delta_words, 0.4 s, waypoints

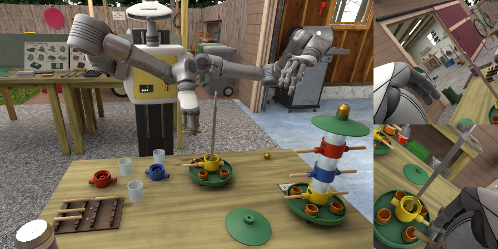R 25 364 757, 0 100 0, 12 0 -99, 3, tips 17 40 134, 25 59 136, 7 59 135, -11 47 60. L 355 201 771, -34 87 -37, 59 50 64, 66, tips 12 -10 134, 25 -92 136, 7 -92 135, -11 -44 72. Base. Camera 513, 1 41 91, 100 -1 0

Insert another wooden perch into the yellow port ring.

R right 90 away 20 tipaway 0 close 3t502519493i498489496m499492495r500500501 L right 0 open 1t500500500i500500500m500500500r500500499 B500500499
